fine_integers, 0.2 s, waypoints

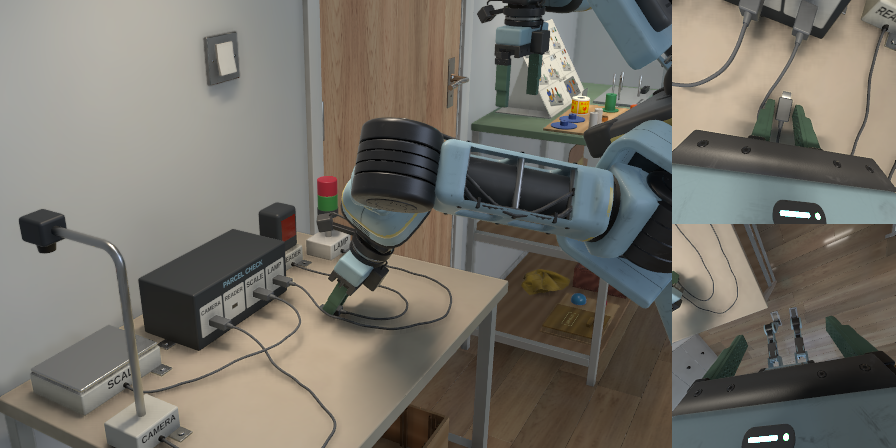R 423 -88 328, 0 0 -100, 0 -100 0, 110. L 558 278 19, 49 10 -87, 20 -98 1, 26. Base. Camera -157 1154 628, 58 -72 -38, -78 -62 -2
42336,-8805,32836,-31401,45,3,11000,55801,27835,1914,-29741,-3102,-7939,2598,0,0,0

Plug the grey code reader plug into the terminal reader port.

42327,-8806,32841,-31402,43,2,11000,55812,27872,1660,-29752,-3029,-8023,2599,43,-1,0
